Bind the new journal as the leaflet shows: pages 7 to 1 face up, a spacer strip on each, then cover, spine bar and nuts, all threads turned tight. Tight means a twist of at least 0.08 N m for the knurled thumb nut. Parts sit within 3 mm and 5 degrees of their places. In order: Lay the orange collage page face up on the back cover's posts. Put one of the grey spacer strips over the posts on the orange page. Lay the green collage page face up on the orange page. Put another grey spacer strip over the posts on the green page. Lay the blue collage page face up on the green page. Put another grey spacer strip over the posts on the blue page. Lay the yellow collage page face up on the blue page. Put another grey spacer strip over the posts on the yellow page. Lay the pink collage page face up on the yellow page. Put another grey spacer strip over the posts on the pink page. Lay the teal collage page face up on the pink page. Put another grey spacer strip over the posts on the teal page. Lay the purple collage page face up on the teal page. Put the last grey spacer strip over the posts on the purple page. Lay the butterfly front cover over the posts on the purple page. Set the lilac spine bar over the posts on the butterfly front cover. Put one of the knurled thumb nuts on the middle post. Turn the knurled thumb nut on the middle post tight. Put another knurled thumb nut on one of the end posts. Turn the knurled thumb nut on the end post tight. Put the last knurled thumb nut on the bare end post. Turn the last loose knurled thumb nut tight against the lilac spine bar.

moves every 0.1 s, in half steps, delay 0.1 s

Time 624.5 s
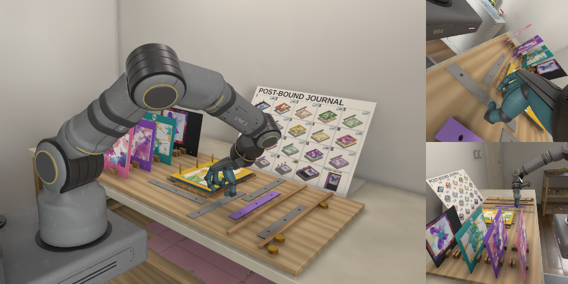C516 R509594459500600500426500567018t514518590i514561591m505537562e478515397

R499520503
R498540504501498502500
R498548504
R499540503
R498524501
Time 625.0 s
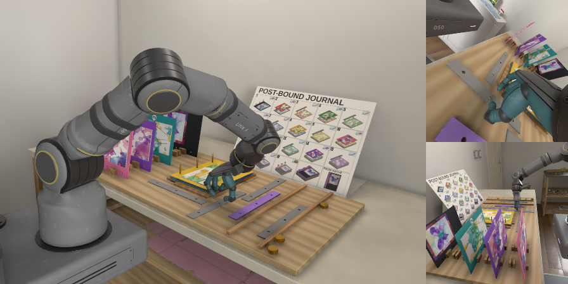C516 R509599459500600500425499566018t514518590i514561591m505537562e480518397

hold
hold
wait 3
Ri499500500
hold
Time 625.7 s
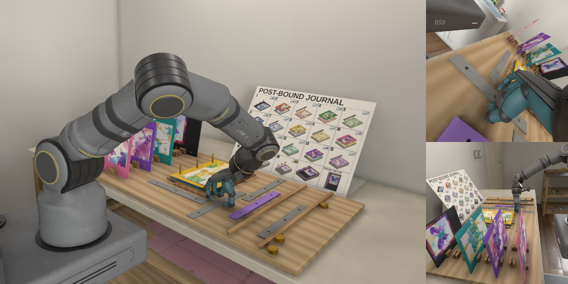C516 R509602459499600500425499566017t514518590i514560591m505537562e481519397

Rt501501500i500499500
Rt501505500i501495500
hold
Ri500495500
Rt500502500i500495500
Rt499500500i500498500
Rt500501499i501497499m500500499
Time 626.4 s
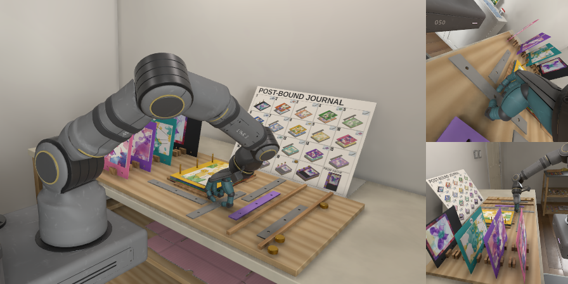C516 R509602460499600500425499566011t515522591i514555592m505537562e481519397

Rt500503498i501496498m500500498
hold
Ri500495499
Rt500504499m500500499
Ri501494498m500500499
Rt501505498i501493497m500500498
hold
Rt501507498i501492497
hold
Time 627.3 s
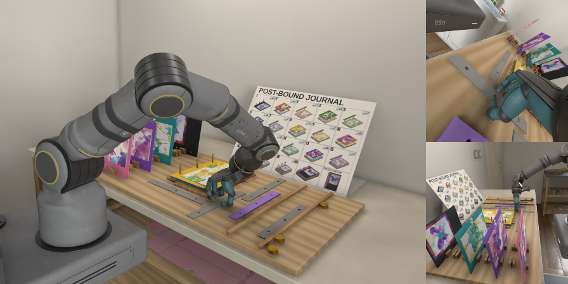C516 R509602459500600500425499566010t514523591i514555592m505537558e481519397

Rt501508497i502491496m500500499
hold
Rt501509496i502490495
hold
Rt501511496i502489495m500500499
R501498502
R501496502t501512495i502488494
Rt501513494i502486493
Rt501514494m500501499
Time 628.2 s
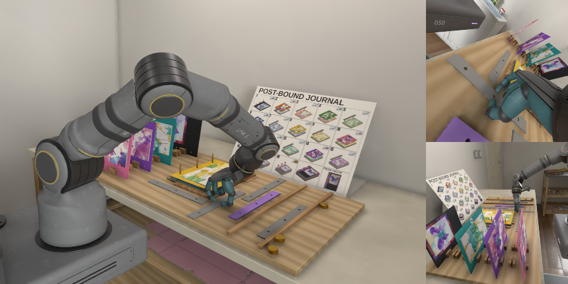C516 R509602460500600500425499566010t515523591i516554592m505537557e481519397

hold
Rt501516493i500485492
R500500500
Rt502517491i501485491m500500499
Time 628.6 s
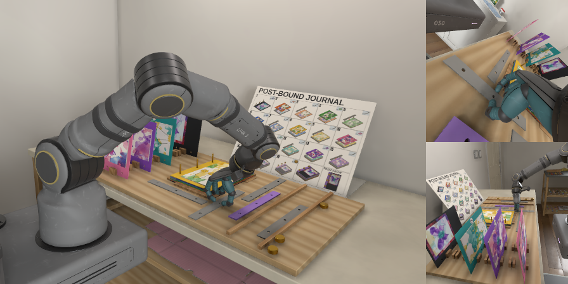C516 R509601460500600500425499566010t514522591i516554592m505538556e481519397

hold
Rt502519490i503484491
hold
Rt502520489i502483489m500500499
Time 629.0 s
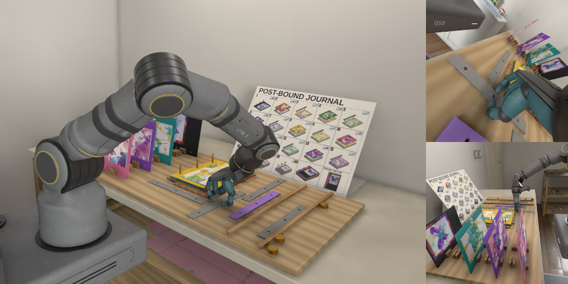C516 R509601460499600500425499566010t515523591i517554592m505538555e481519397

Ri500482489
hold
Rt503521488i502481488m500500499
Rm500495501
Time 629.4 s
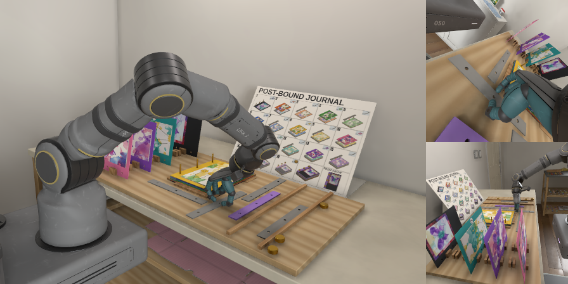C516 R509601460499600500425499566010t515523592i515554592m505538554e481519397

hold
hold
hold
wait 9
R500492500
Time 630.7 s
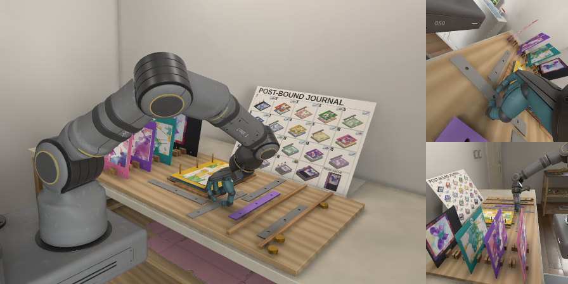C516 R509601460500600500425499566008t515523592i515554592m505533555e481519397

R500482500
R500470500
R500458500
R501438502
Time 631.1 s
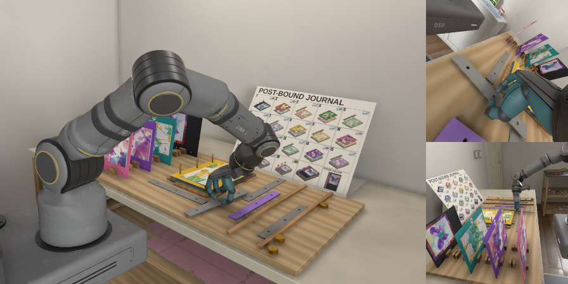C516 R509599460500600500425499566008t516522592i515554592m505533555e480518397

R501422502
R500436500
R500462500
hold
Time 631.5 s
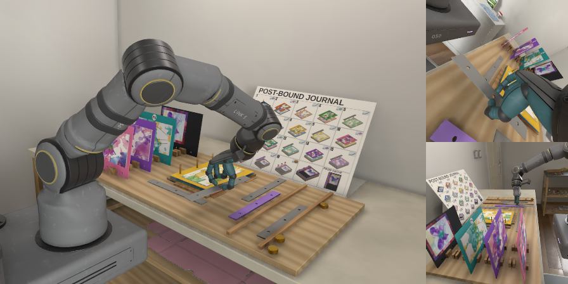C516 R509589460500600500425500566008t516522592i515554592m505533555e476513397

hold
hold
hold
R495494541497498499500
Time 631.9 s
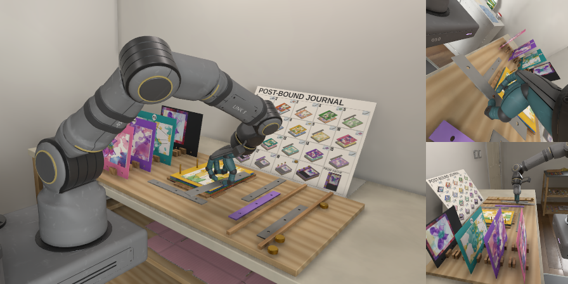C516 R509587460500600500425499566008t516522592i515554592m505533555e475513397

R490488580496494498500
R485484614496492498500
R484482627496490498500
R482482631496490498500
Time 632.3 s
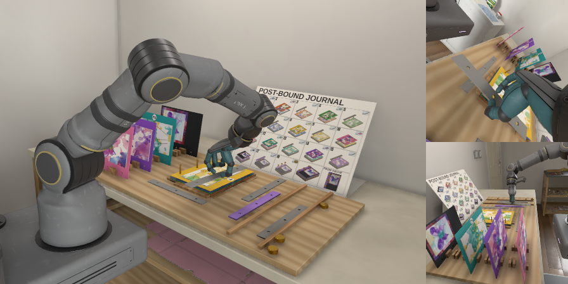C516 R507585472500600498423501564008t516522592i515554592m505533555e478514403

R482482631496490498500
R481482629496492498500
R481486626496492498500
R482510616499492498500
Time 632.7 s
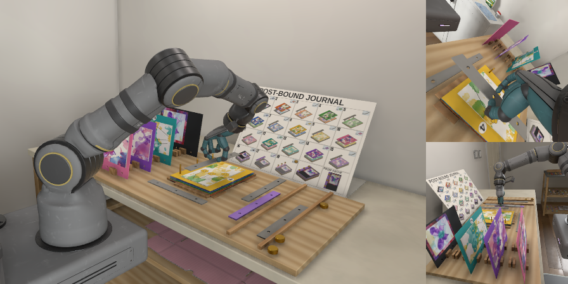C516 R505582492501600496420504559008t516522592i515554592m505533555e483517417

R484534598499494498500
R489536564499496498500
R496524534
hold
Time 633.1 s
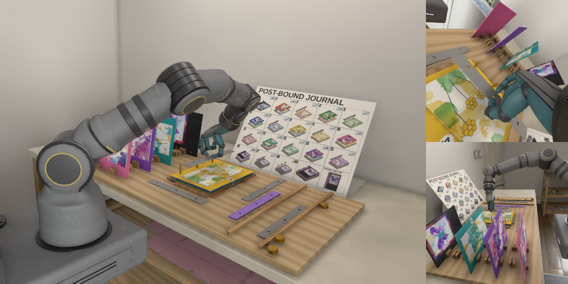C516 R502586507502600494418505557008t516522592i515554592m505533555e486524430

hold
hold
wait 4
R474502512505500504500
R449504524507500507500
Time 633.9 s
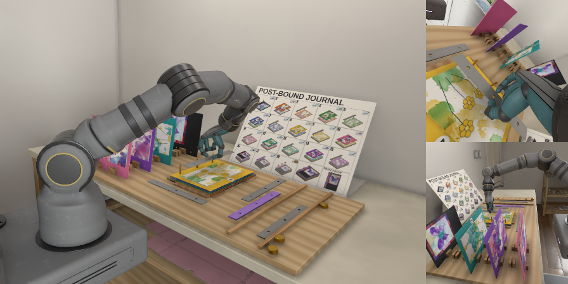C516 R502587508503600494418505556008t516522592i515554592m505533555e486525432

R440506529507500507500
R450506525506500506500
R469506515
R485506507
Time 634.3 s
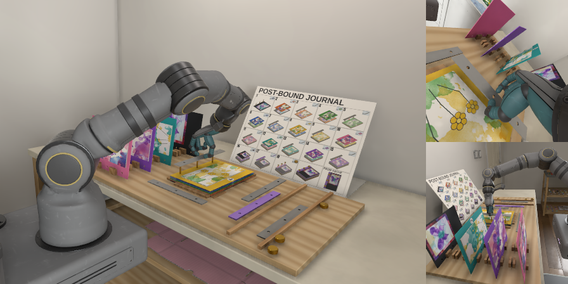C516 R495588512499600498418501557008t516522592i515554592m505533555e486524432

R495506503
R498508501
R498508501
R498506501
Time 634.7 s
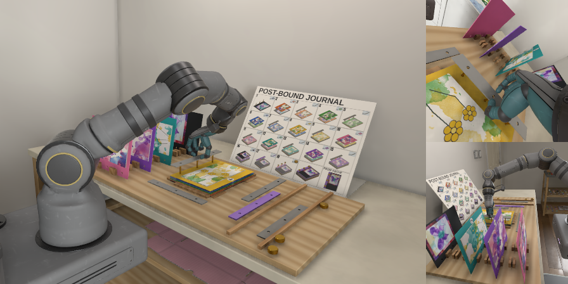C516 R493589513499600499418500557008t516522592i515554592m505533555e486524432

R498504501
R500504500
hold
hold
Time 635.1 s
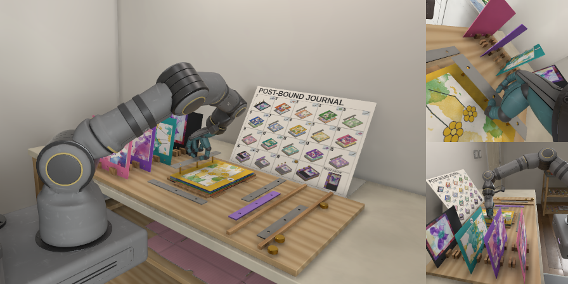C516 R492590513499600499418500557008t516522592i515554592m505533555e486525432

hold
hold
R502512499
R500524500
R500532500
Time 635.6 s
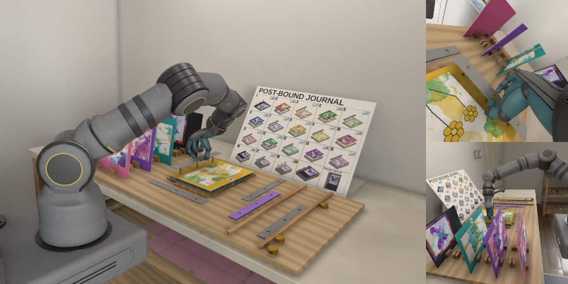C516 R492591513499600499418500557008t516522592i515554592m505533555e486525432

R500530500
hold
hold
R500502500
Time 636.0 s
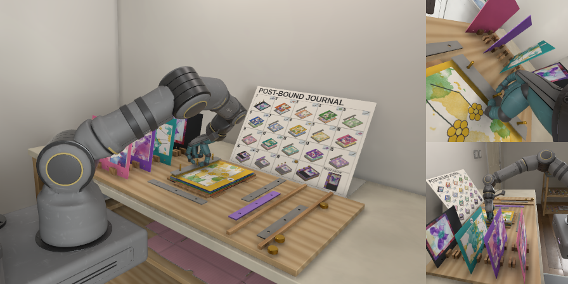C516 R492595513499600499418500557008t516522592i515554592m505533555e487527432

hold
hold
Rt501512495i502490495
Rt499500500i500499500
Rt500499500i500501500
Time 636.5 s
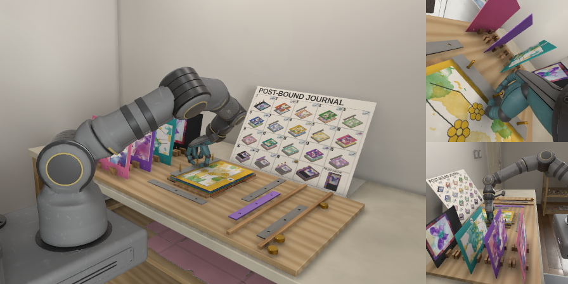C516 R492596513499600499418500557008t516522592i515554592m505533555e487527432

Rt500498500i500502500
Rt500497500i500503500
Rt499495500i499506500m500501503
Rt498497499m500502504
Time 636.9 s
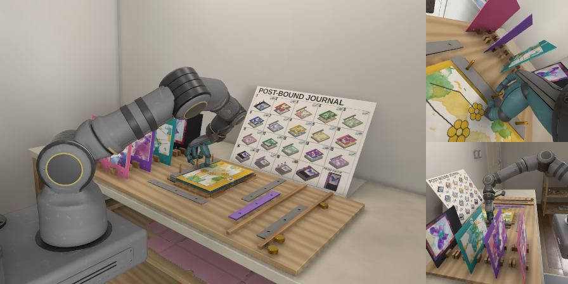C516 R492596513499600499418500557012t516520592i514556592m505533555e487527432

Rt498499499m500502504
Rm500502504
Ri500500499m500502503
R500492500m500502503
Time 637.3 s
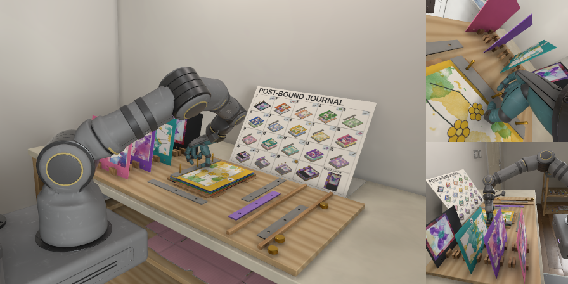C516 R492596513499600499418500557017t514518591i514560592m505535560e487527432

R502480499
R502462499
R502442499
R500422500
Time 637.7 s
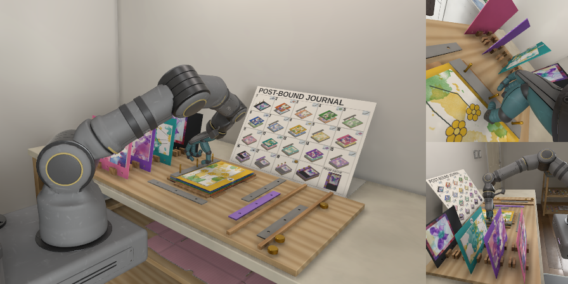C516 R492592513499600499418500557018t514518591i514560591m505537562e486526432

R500406500
R499414498
R499444498
hold
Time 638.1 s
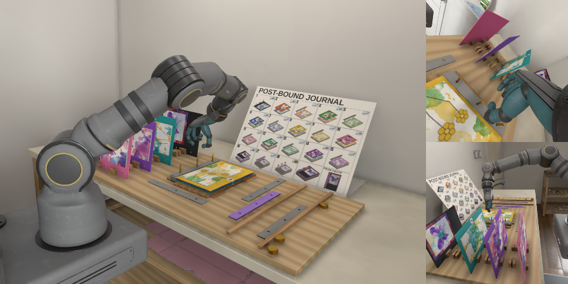C516 R492579513499600499418500557018t514518591i514560591m505537563e483521431

hold
R500496500
hold
hold
Re491494508
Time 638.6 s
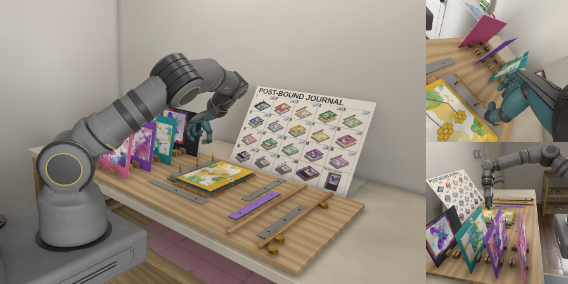C516 R492577513499600499418500557018t514518591i514560591m505537563e483520431

Re478482517
Re466472524
R500500500e462470529
Re460472530
